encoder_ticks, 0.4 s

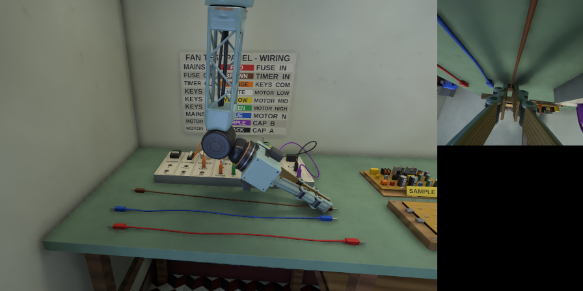R joints 58 69 104 -51 64 -5, 116 -586 25, -87 8 -49, -9 -100 0, 11. Torso joints 241. Base. Camera 361 2 416, 8 -93 -36, -100 -8 1
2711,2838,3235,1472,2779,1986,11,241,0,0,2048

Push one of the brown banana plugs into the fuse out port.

2734,2763,3256,1541,2738,1959,0,241,0,0,2048
